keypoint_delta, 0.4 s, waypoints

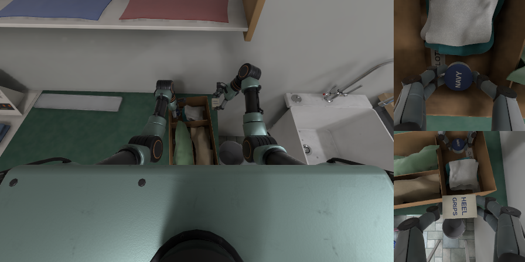R 108 613 445, -48 88 0, 0 0 100, 54, tips 0 -36 145, 12 36 146, -12 36 146. L -131 723 447, 8 100 0, 11 0 -99, 42, tips 0 29 145, 12 -29 146, -12 -30 146. Base. Head 0 66. Camera 778, 0 91 41, 100 0 0

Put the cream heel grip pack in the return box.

R498499500504502515503502485t500513498i500488498m500489498 L506522501485500514489500484t500483495i500514496m500512497 B500499500 E500499
